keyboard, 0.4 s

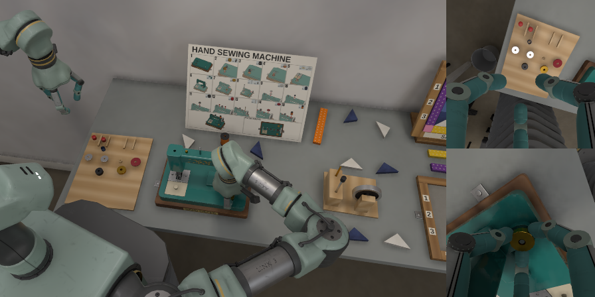R 28 974 495, 2 99 10, -94 6 -32, 22, tips 0 -18 144, 21 7 145, -14 10 144. L -432 762 675, 0 100 0, 75 0 66, 41, tips 0 29 147, 24 -14 146, -25 -14 146. Base. Camera 1047, 1 83 56, 100 -1 0

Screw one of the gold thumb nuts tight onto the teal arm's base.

R> w1 e7 x15 index -2 2 -1 middle 0 0 2
